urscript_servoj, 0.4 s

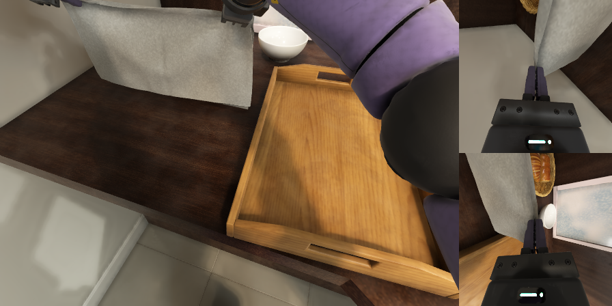R joints 107 -16 -73 40 -121 56 -44, 540 173 218, 72 43 -55, 59 5 81, 2. L joints 98 60 -51 47 -112 64 -102, 515 484 218, 80 17 -58, -58 -5 -81, 2. Torso joints 290. Camera 133 30 349, 62 22 -75, 34 -94 0
servoj([1.8762, -0.2851, -1.2760, 0.6971, -2.1145, 0.9697, -0.7657]) # right
rq_move(249) # right
servoj([1.7131, 1.0473, -0.8820, 0.8264, -1.9562, 1.1239, -1.7831]) # left
rq_move(248) # left
set_torso([0.290])

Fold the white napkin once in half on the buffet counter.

servoj([1.8722, -0.2672, -1.2812, 0.7347, -2.1229, 0.9783, -0.7445]) # right
rq_move(250) # right
servoj([1.7125, 1.0478, -0.8820, 0.8276, -1.9563, 1.1232, -1.7829]) # left
rq_move(255) # left
